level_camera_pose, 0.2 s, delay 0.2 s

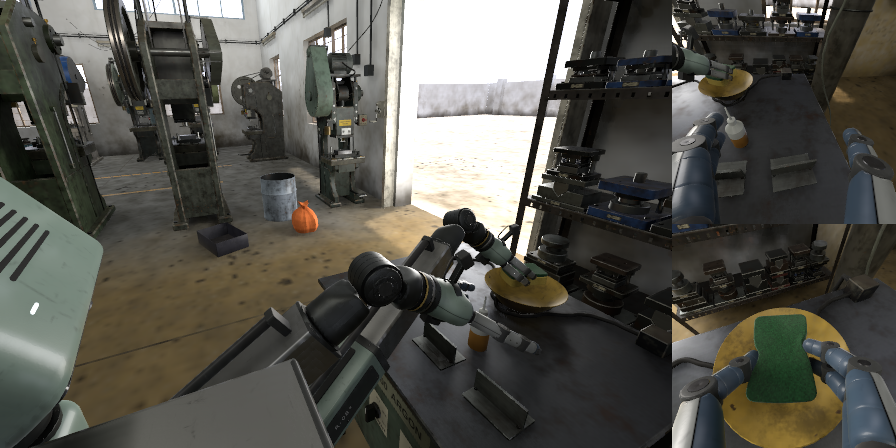R 486 446 734, 77 64 5, 6 0 -100, 46, tips 0 -34 146, 12 29 147, -12 30 147. L 255 345 432, 85 47 24, 27 0 -96, 126, tips 0 75 146, 12 -74 147, -12 -75 147. Camera 540, -1 37 93, 100 3 0
R621612433577564505506500400046t500500500i500500500m500500500 L564586358585547524527500404126t500500500i500500500m500500500

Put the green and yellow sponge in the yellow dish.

R622612434577564505507500400032t500503499i500498500m500498499 L564579358585547524527500404126
